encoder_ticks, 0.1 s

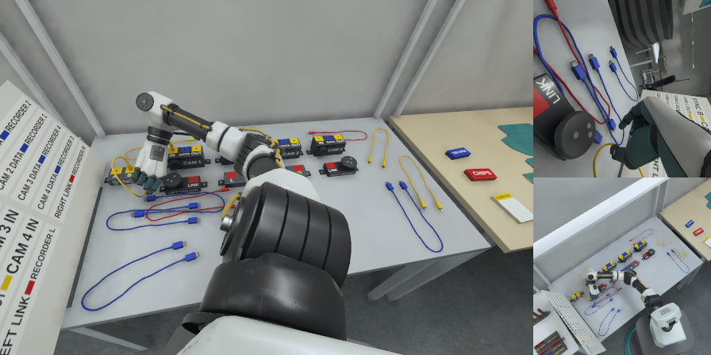R joints 21 57 78 102 -99 -130, 434 -449 849, 47 24 -85, -46 89 0, 16, tips 15 25 124, 15 68 126, 6 44 74, -10 40 66, -22 39 60. Torso joints 311. Base. Head -78 48. Camera 37 -83 1408, 9 -65 -75, -98 -20 6
2281,2694,2932,3211,926,563,16,15,25,124,15,68,126,6,44,74,-10,40,66,-22,39,60,311,0,0,2048,1155,2593

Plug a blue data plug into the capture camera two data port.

2285,2683,2922,3196,925,556,16,15,25,124,15,69,126,6,44,73,-10,40,66,-21,39,60,311,0,0,2048,1155,2593
